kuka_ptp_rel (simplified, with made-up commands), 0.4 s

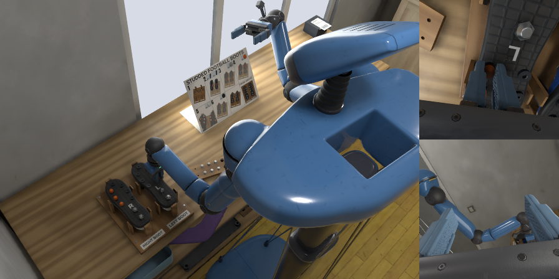R joints 17 47 80 117 -110 148, 565 -167 1444, -26 96 13, 93 29 -24, 94. L joints 11 11 92 0 -103 -2, 495 297 932, 0 1 -100, -15 99 1, 15. Torso joints 808. Base. Camera -356 684 2388, 49 -38 -79, -57 -82 4

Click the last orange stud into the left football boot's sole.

R: PTP_REL {A1 0.03, A2 0.03, A3 -0.23, A4 -0.03, A5 -0.09, A6 -0.15}
L: PTP_REL {A1 0.00, A2 0.15, A3 0.33, A4 0.14, A5 -0.61, A6 0.02}
L: GRIP(0.0)
